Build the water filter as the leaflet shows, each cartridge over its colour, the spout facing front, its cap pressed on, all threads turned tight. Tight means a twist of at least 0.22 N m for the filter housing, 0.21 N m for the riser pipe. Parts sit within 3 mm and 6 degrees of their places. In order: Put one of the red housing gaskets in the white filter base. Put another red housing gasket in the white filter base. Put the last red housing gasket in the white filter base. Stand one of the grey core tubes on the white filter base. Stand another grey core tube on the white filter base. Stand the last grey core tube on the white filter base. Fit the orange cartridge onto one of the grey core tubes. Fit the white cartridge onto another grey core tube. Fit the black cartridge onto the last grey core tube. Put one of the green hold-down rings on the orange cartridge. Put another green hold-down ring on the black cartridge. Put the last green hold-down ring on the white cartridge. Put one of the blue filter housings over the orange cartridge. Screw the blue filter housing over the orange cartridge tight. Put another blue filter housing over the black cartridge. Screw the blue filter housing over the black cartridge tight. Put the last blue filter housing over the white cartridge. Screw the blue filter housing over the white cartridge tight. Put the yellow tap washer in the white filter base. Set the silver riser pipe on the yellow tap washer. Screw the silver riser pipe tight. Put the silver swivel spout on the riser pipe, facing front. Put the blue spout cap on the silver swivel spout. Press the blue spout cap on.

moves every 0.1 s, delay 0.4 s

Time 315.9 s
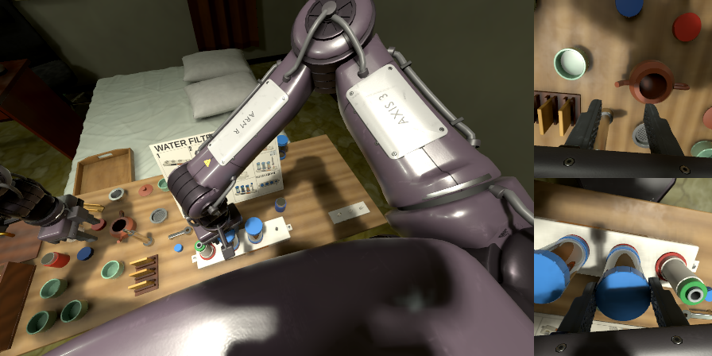C557 R472644293500600500413500450052e524531323 L372643295500600500468500595044e373545227

R501503500500559500500
R501503500500558500500
R501503500500558500500
R501503500500559500500
R501503500500559500500e501505501
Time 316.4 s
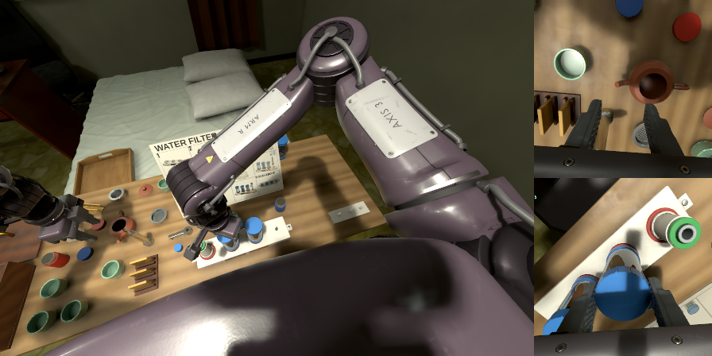C557 R472644293500600500413500550052e528541327 L371643295500600500468500595044e373545227

R501503501500558500500e500502500
R501503501500558500500e500501500
R501503501500558500500e501502501
R502503500500558500500e500504500
R502503500500559500500e500503500
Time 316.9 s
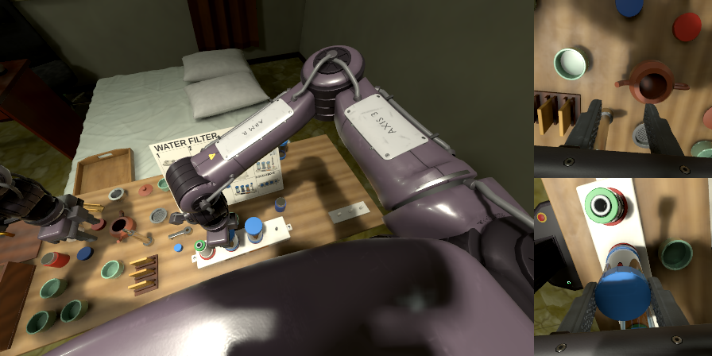C557 R471644293500600500505500600052e529546328 L371643295500600500468500595044e373545227

R502503500500559500500e500502500
R502503500500558500500e498499499
R502503500500558500500
R502503500500558500500e498501499
R502503500500559500500
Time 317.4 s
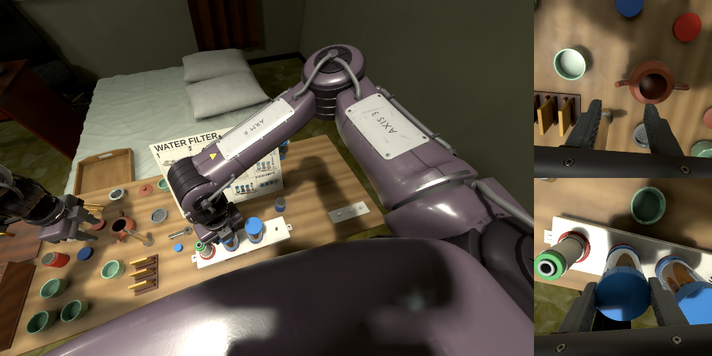C557 R472644293500600500591500542052e530547328 L371643295500600500468500595044e374545227

R502503500500559499500e499502500
R502503499500558499500e497503499
R502503499500558500500e496499498
R502503499500558500500e499500500
R501503499500558500500e499502500
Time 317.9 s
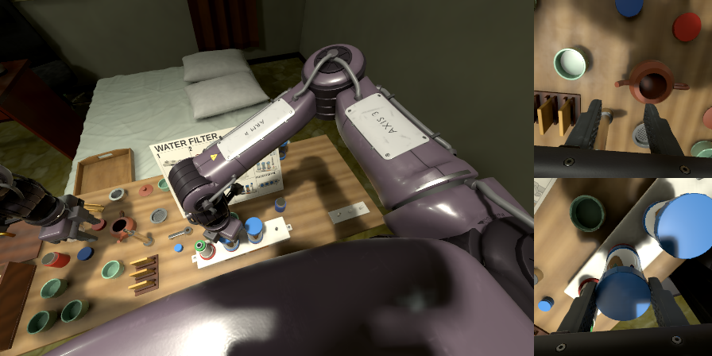C557 R472645293500600500579500438052e530547328 L371644295500600500468500595044e373545227

R501503499500559500500e499503500
R501503499500559500500
R501503499500554500500e502513501 Le500500502
R501503499500534500500
hold
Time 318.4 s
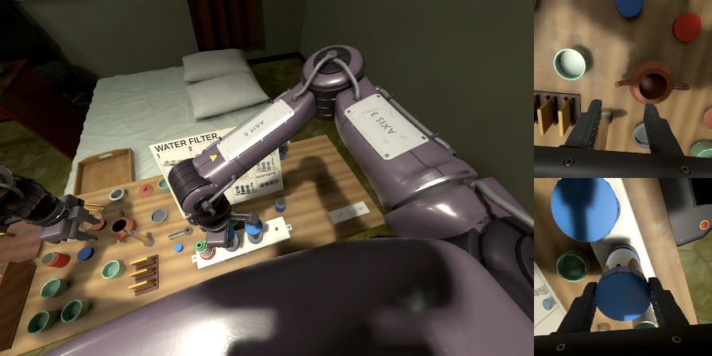C557 R472645293500600500482500402052e529547328 L371644295500600500468500595044e373545227

hold
R501502499500501500500
hold
hold
R501503499500500500511
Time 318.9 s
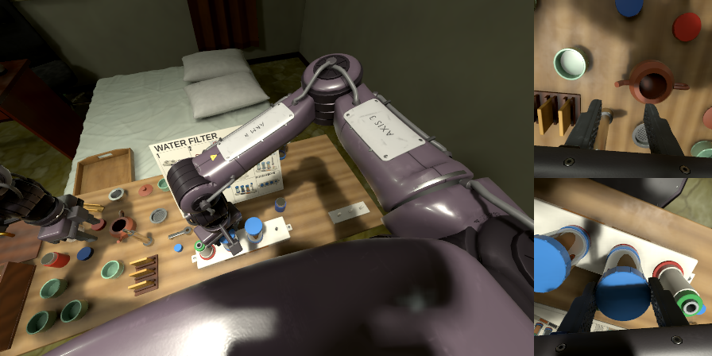C557 R472645293500600500428500431052e530550328 L371643295500600500468500595044e373545227

hold
hold
hold
hold
hold
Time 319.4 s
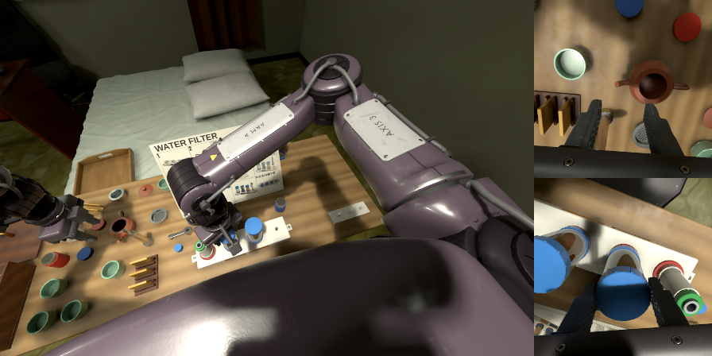C557 R472645293500600500427500431052e530550328 L371643295500600500468500595044e373545227

R502498499500496500500
R502498500500477500500
R501499500500457500500
R501500500500447500500e496485498
R501500499500445500500
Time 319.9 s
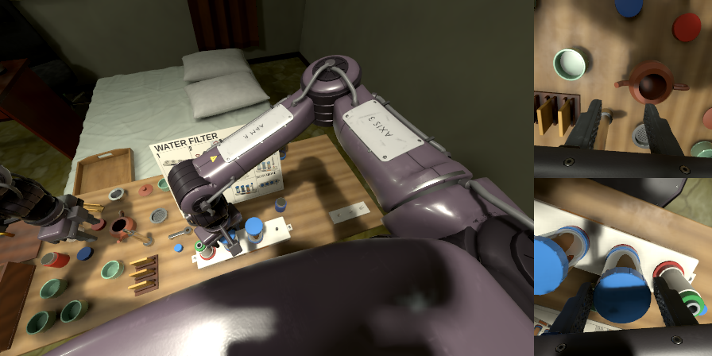C557 R472645292500600500428500431063e530550328 L372643295500600500468500595044e374545227

R501499499500445500500e495484497
R501499499500446500500
R502499499500446500500e494482495
R502499500499445500500
R501499500500445500500
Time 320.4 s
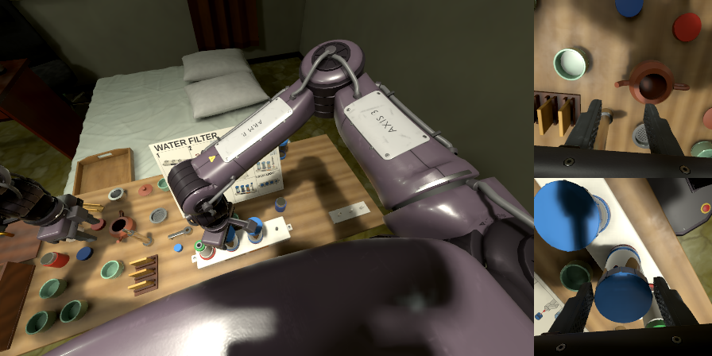C557 R472645293500600500505500400063e528543327 L372643295500600500468500595044e374545227

R501500500500446501500e493484493
R501500499500445500500
R502499499500445500500
R502499499500446500500e493484491
R501499500500445501500
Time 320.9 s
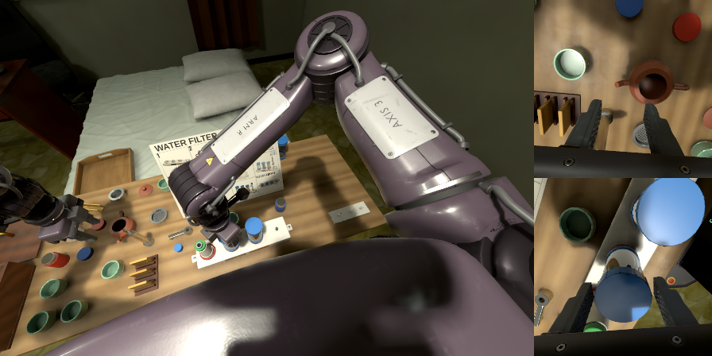C557 R472645293500600500588500453063e525534324 L372643295500600500468500595044e374545227

R501499500500445500500
R501499499500446500500e490484487
R501500499500446500500
R501500500500445500500e496494495
R501499500499445500500e501501502
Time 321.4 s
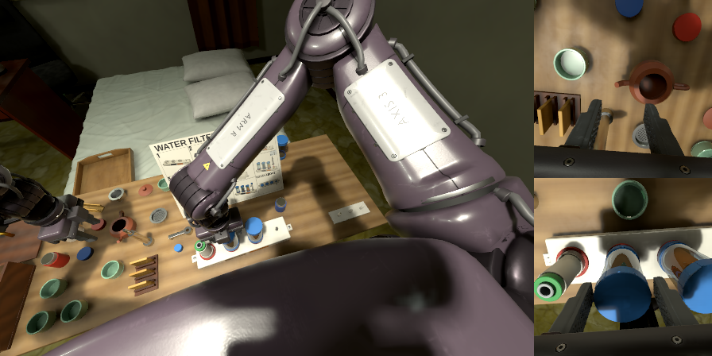C557 R472645293500600500585500553063e521525319 L372643295500600500468500595044e374545227

R502499499499446500500e500500501
R502500499500446501500e500501501
R501500499500445501500e499501499
R501499499500445500500e499501499
R501499499500445500500e499501500
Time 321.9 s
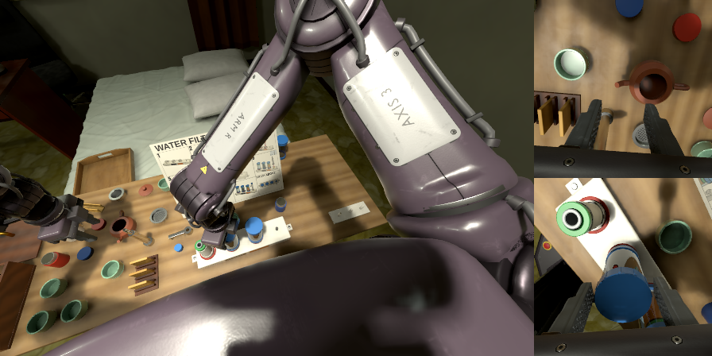C557 R472645293501600500498500600063e519521316 L372643295500600500468500595044e374545227

R501500499500445500500e499500500
R502500500500445500500e499501500
R502499500500445500500
R501499499500446500500
R501499499500446500500
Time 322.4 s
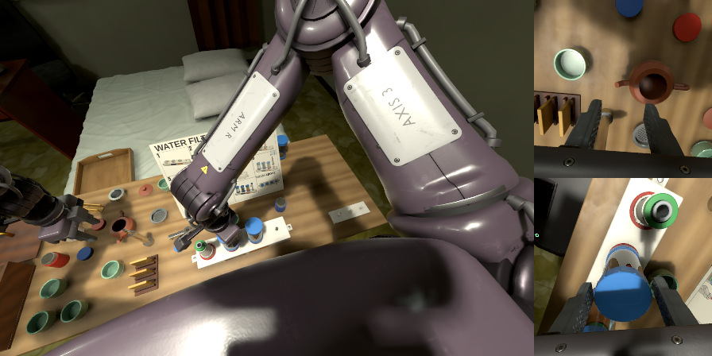C557 R472645293500600500413500549063e519521315 L372643295500600500468500595044e374545227

R501499499500449500486
R501499500500468500500
hold
R501500500
R501500500500500501500
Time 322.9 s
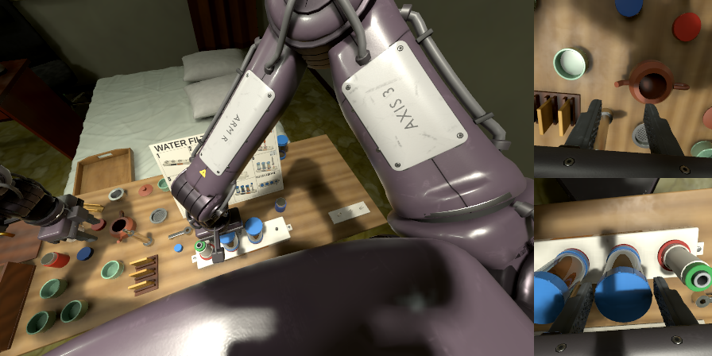C557 R472645293500600500413500450063e515515309 L372643295500600500468500595044e374545227

hold
R501500500500504500500
R501500500500523500496
R501500499500544500500
R501500499500553500500
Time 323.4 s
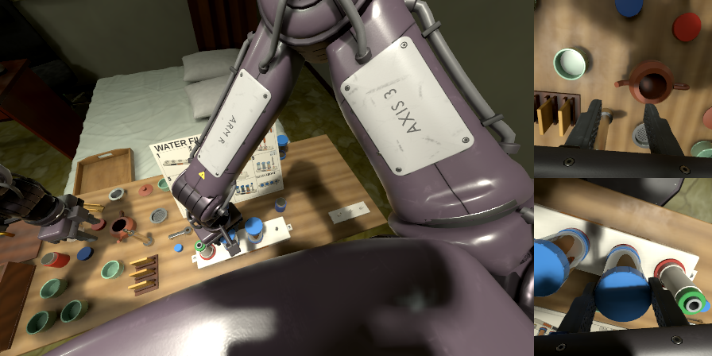C557 R472645293500600500424500434052e515515309 L372643295500600500468500595044e374545227

R501500499500555500500
R501500499500555500500
R501500499500555500500
R501500500500555500500
R501500500500554500500
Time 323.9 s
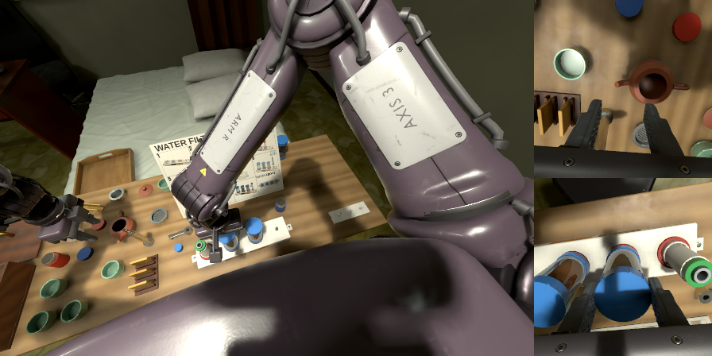C557 R472645293500600500400500494052e518521315 L372643295500600500468500595044e374545227

R501500499500554500500
R501500499500555500500
R501500500500555500500
R501500500500555500500e505515506
R501500500500555500500
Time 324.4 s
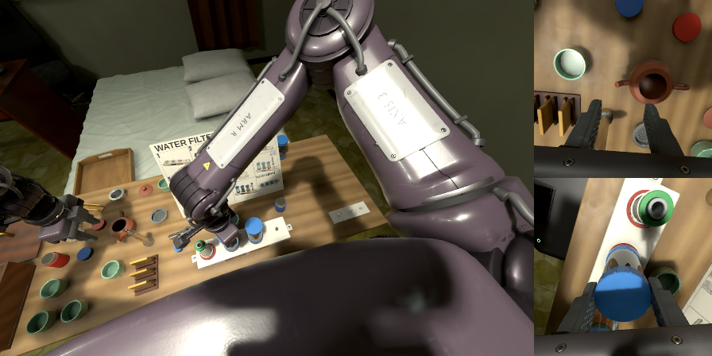C557 R472645293500600500444500583052e523531322 L372643295500600500468500595044e374545227

R501500500500555500500
R501500500500555500500
R501500500500555500500
R501500500500554500500e504514503
R501500500500554500500
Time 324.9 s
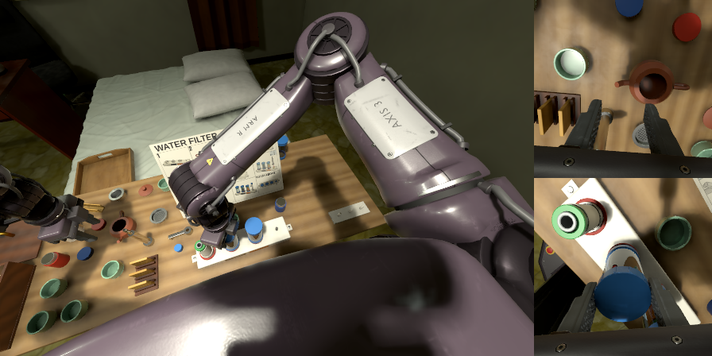C557 R472645293500600500544500590052e527540326 L372643295500600500468500595044e374545227

R501500500500555500500e503511502
R501500500500555500500e498501499
R501500500500555500500
R501500500500555499500e499500500
R501500500500555499500e497499499
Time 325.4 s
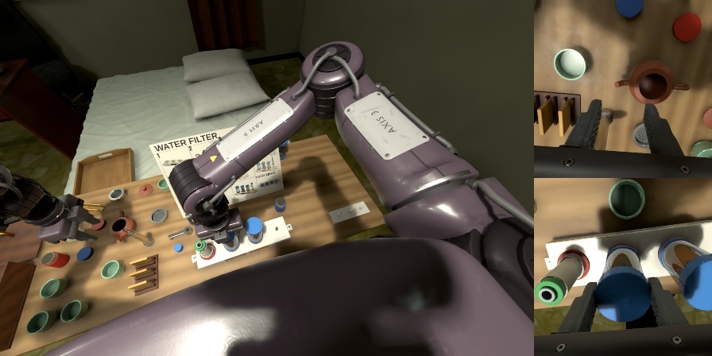C557 R472645293500600500600500508052e530548328 L372643295500600500468500595044e374545227

R501500500500555499500e497498499
R502500500500554499500e499499500
R502500500500554500500e500502500
R502500500500555500500e498498499
R501500500500555500500
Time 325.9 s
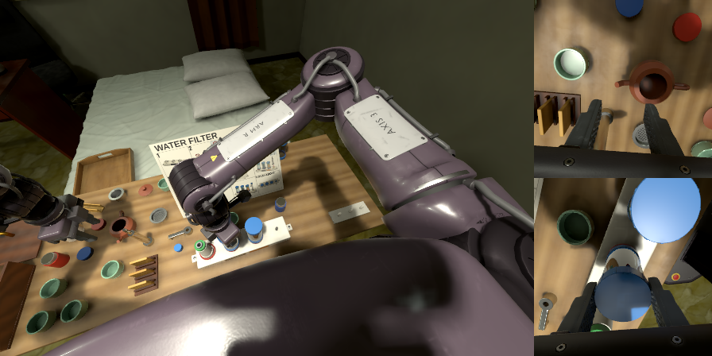C557 R472646293500600500556500417052e530548328 L372643295500600500468500595044e374545227

R501500499500555500500
R501500500500551500500e502513501
R501500500500532500500 Le500505502
hold
hold
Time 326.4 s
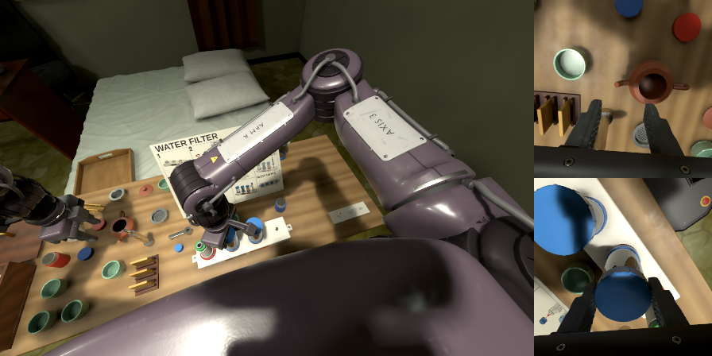C557 R472646293500600500467500406052e530549328 L372644295500600500468500595044e374545227

hold
R501500499500500500511
hold
hold
hold
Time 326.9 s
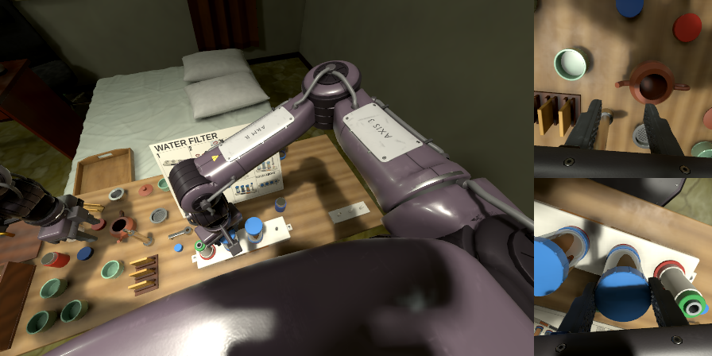C557 R472646293500600500426500432052e531553329 L371643295500600500468500595044e374546227

hold
R502499499
R502499499500496500500
R502499499500475500500
R501499499500454500500e495487498
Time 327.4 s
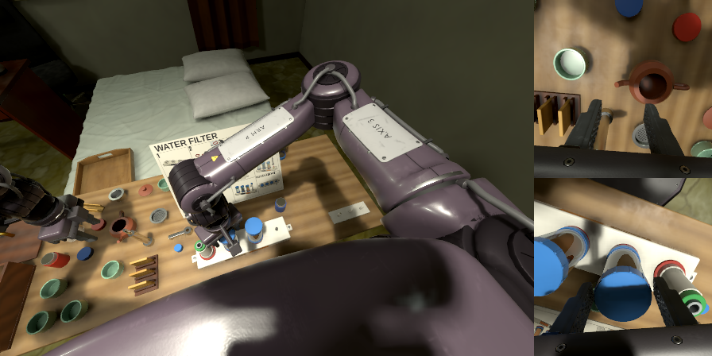C557 R472646293500600500426500432063e531553328 L372643295500600500468500595044e374546227

R501499500500445500500
R501499499500443500500e494483497
R501500499500442500500
R502500499500442500500
R502499500500442500500e494483495
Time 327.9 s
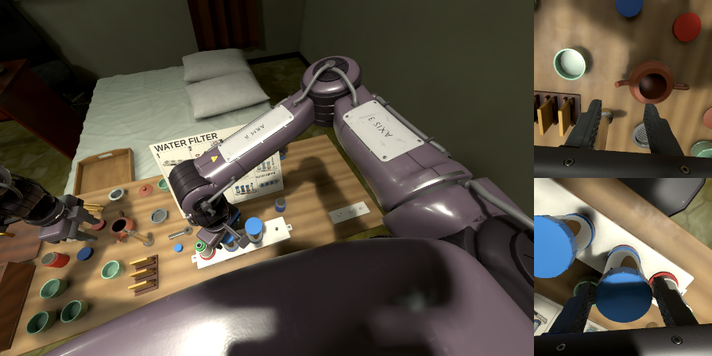C557 R472646293500600500465500406063e529548328 L372643295500600500468500595044e373546227

R501499499500443500500
R501499499500443500500e492481493
R501499499499442500500
R501499500500442500500
R501500499500443501500e492483491
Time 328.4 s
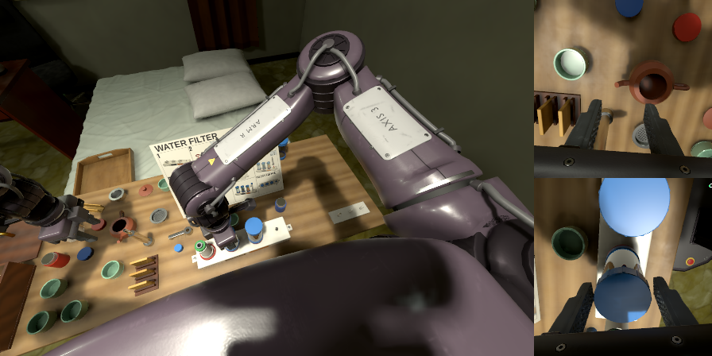C557 R472646293500600500567500426063e526539326 L372643295500600500468500595044e374546227

R501500499500443501500
R501499499500442500500
R501499500500442500500e491484489
R501499500500443500500
R501499499500443500500
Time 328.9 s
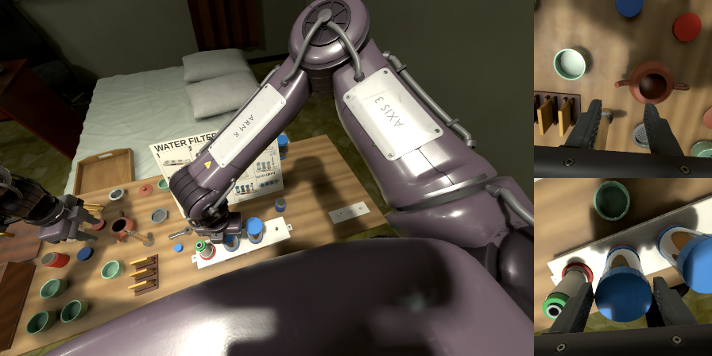C557 R472646293500600500597500526063e522529321 L372643295500600500468500595044e374546227

R502499499500443500500e496494495
R502500500500442500500e501502502
R501500500499442501500e502504503
R501499500499443500500e499500499
R501499499500443500500e498501499
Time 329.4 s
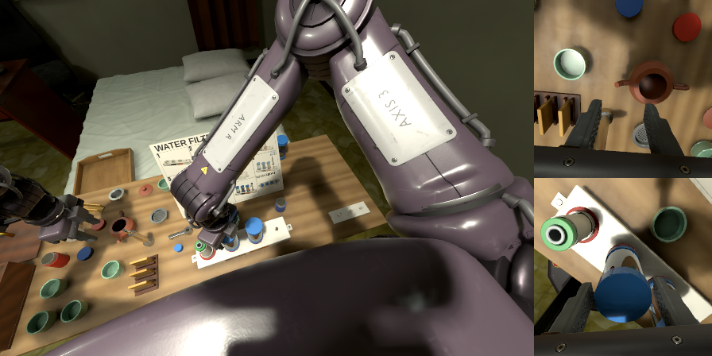C557 R472646293501600500522500598063e518522316 L372643295500600500468500595044e374546227

R501500498500442501500e500502501
R501500499500442501500e499499499
R502499500500443500500e500499500
R502499499500443500500e497498497
R501500499500442500500
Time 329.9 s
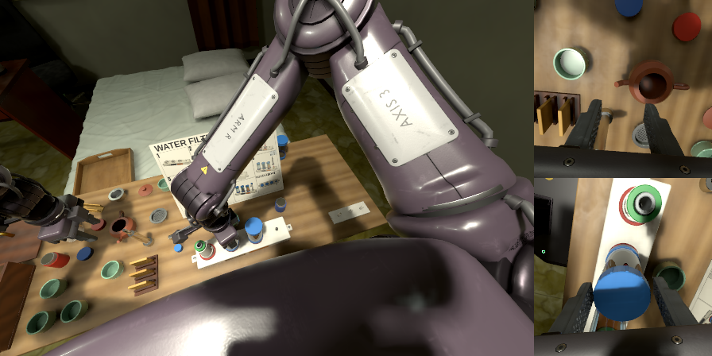C557 R472646293500600500423500564063e519522316 L372643295500600500468500595044e374546227

R501499499500446500487
R501499499500467500500
R501499500500489500500
R502500500
hold
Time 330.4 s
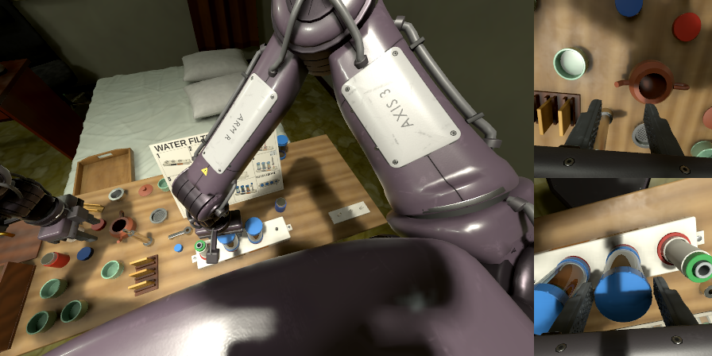C557 R472646293500600500408500462063e516518312 L372643295500600500468500595044e374546227

R501500499500500501495
hold
hold
R501500499500504500500
R501500499500524500500
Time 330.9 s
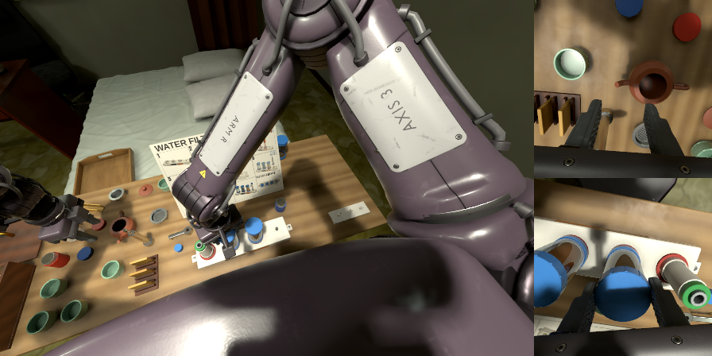C557 R472646293501600500417500445053e516517311 L372643295500600500468500595044e374546227

R501500499500545500500
R501500499500555500500
R501500499500557500500
R501500499500557500500
R501500499500556500500
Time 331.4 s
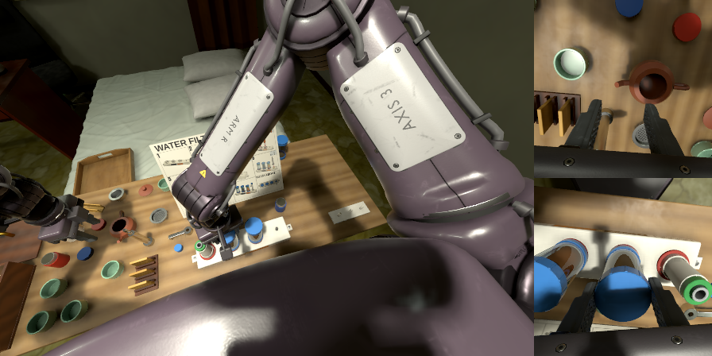C557 R472646293500600500409500458053e517519313 L372643295500600500468500595044e374546227

R501500499500556500500
R501500499500557500500
R501500499500557500500
R501500499500556500500e506516507
R501500499500556500500
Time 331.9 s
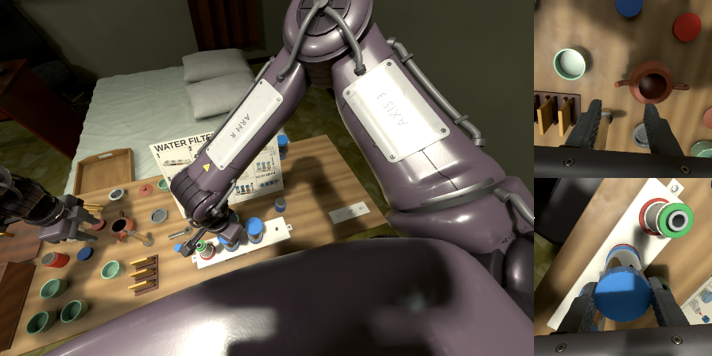C557 R472646293500600500425500567053e523530322 L372643295500600500468500595044e374546227

R501500499500557500500
R501500499500557500500
R501500499500557500500
R501500500500557500500e504515503
R501500500500556500500
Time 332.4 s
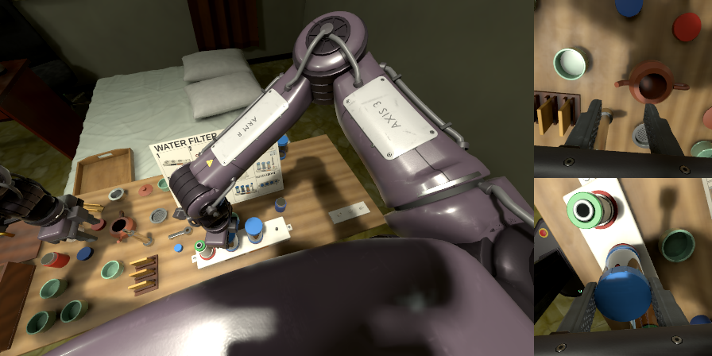C557 R472646293500600500523500597053e527540326 L372643295500600500468500595044e374546226

R501500500500556500500
R501500500500557500500e500504500
R501500500500557500500e498499499
R501500500500556500500e498497499
R501500500500556500500e498500499
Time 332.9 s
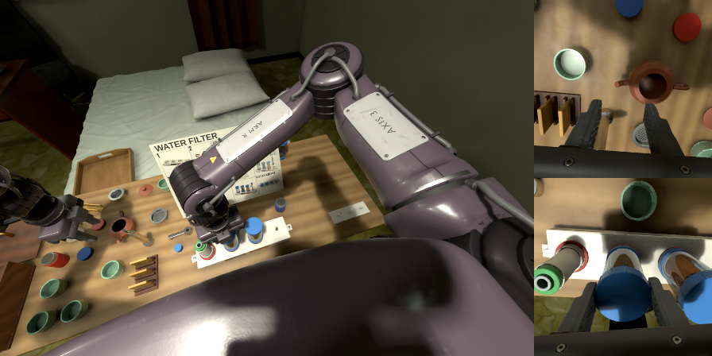C557 R472646293500600500597500526053e530549328 L372643295500600500468500595044e374546227

R501500499500557499500e497500499
R501500499500557499500e497501499
R501500499500557500500e500505500
R501500499500557500500e498501499
R501500499500556500500
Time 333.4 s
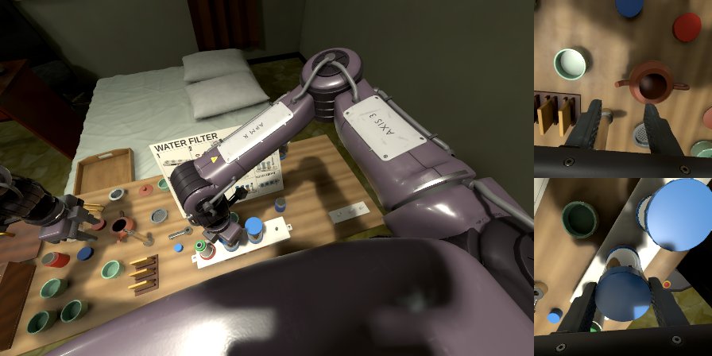C557 R472647293500600500569500427053e529549328 L372644295500600500468500595044e374546227

R501500499500556500500e502512502
R501500499500553500500
R501500499500533500500
hold
R501500499500502500500
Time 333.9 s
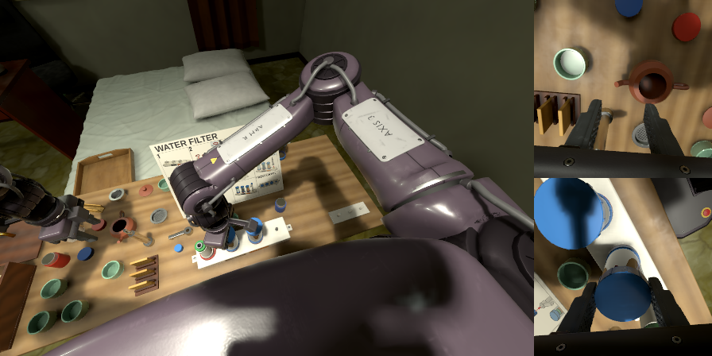C557 R472647293500600500469500405053e530552328 L371644295500600500468500595044e373546227

hold
hold
R501500499500500500510
hold
hold
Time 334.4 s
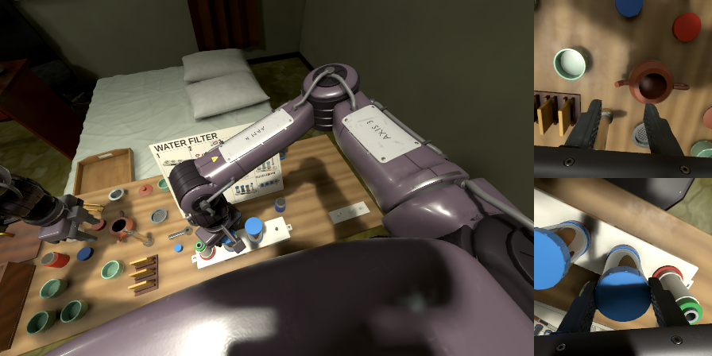C557 R472646293500600500434500425053e531554329 L371643295500600500468500595044e373546227

hold
hold
hold
R502499500500497500500
R502499500500481500500e498493499
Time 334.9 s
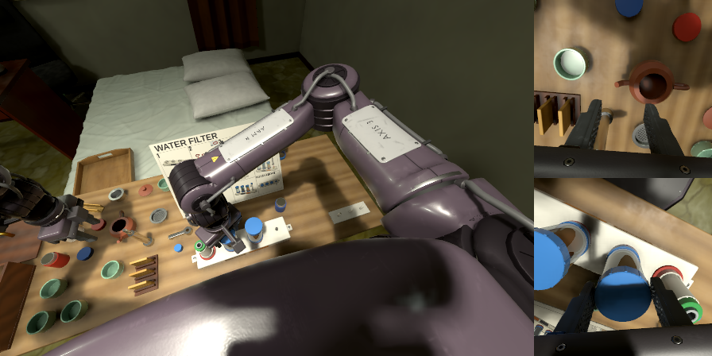C557 R472647293500600500434500425063e531554328 L372643295500600500468500595044e374546227

R501499499500463500500
R501499499500456500500
R501499499500455500500e495485498
R502500499500455500500
R501500500500455500500
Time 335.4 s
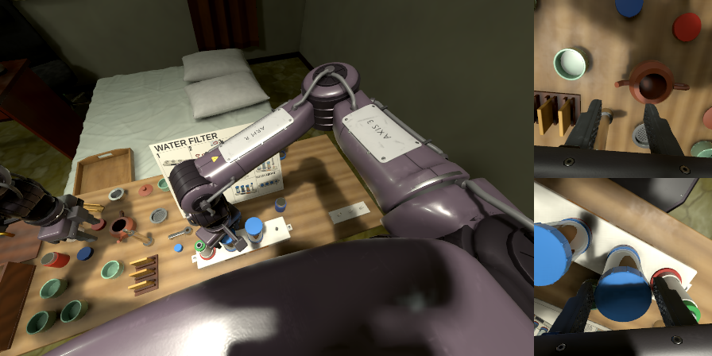C557 R472646293500600500450500413063e530551328 L372643295500600500468500595044e373546227

R502499500500455500500
R501499499500458501487e496487497
R501499499500474500500
R501499499500491500500
hold
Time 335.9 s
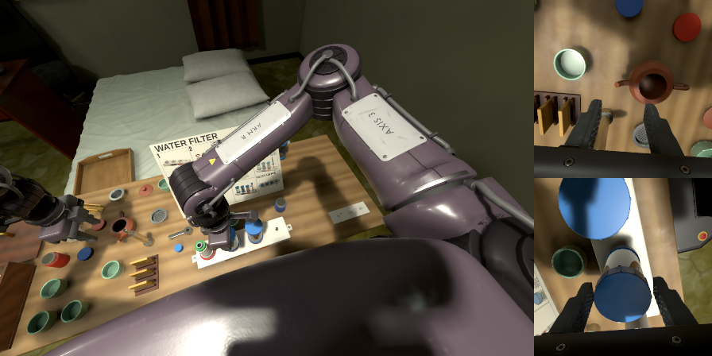C557 R472647293501600500533500406063e528545327 L372644295500600500468500595044e374546227

R502500500500503500500
R502500500500519500500
R502500500500536500496
R502500500500543500500
R502500500500544500500e502512501
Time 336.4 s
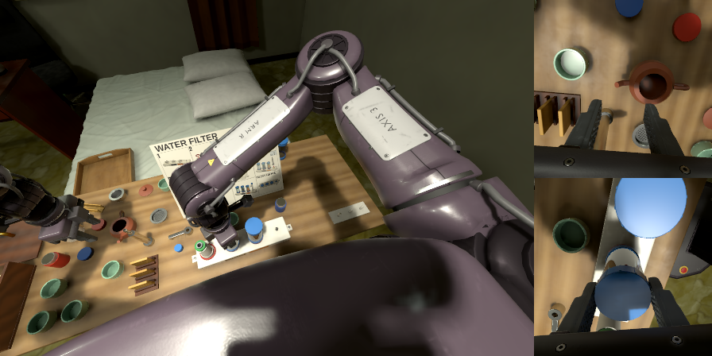C557 R472647293500600500561500421053e527542327 L372644295500600500468500595044e374546227

R502500499500544500500
R501500499500543500505
R500500499500531501500
R500500499500517501500
R501500499500507500500
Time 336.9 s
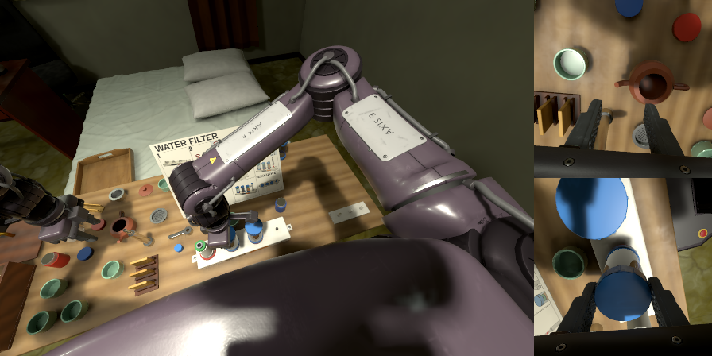C557 R472646293500600500498500400054e529548328 L372643295500600500468500595044e374546227

hold
hold
R502500499500502500514
hold
hold
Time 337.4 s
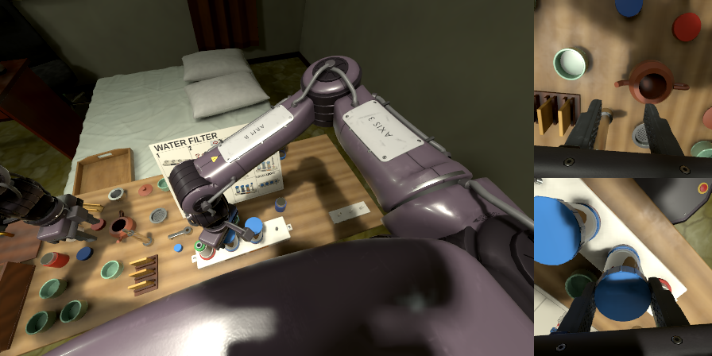C557 R472646293500600500463500407052e530551328 L372643295500600500468500595044e374546226

hold
R501500499500502500500
R501499500
R501491500e497487498
R501477500e500472499
